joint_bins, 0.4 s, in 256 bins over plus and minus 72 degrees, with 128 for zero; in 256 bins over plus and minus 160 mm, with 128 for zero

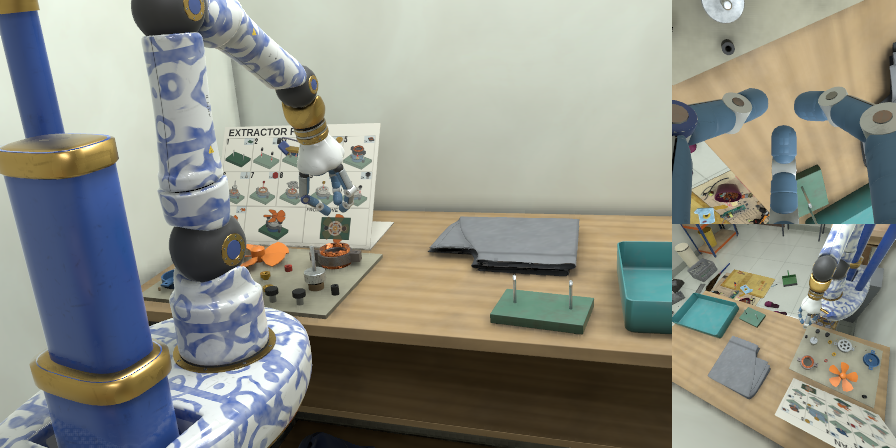R joints 4 -5 6 130 -2 38 45, 428 5 189, 30 -2 -95, 72 -65 24, 20, tips 0 -21 145, 14 8 144, -14 8 144. Torso joints 483. Base. Camera -686 -712 595, 80 52 -32, 51 -85 -10

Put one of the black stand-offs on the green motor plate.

127 137 129 127 128 132 129 49 128 118 133 143 137 135 113 137 135 128 128 128 128
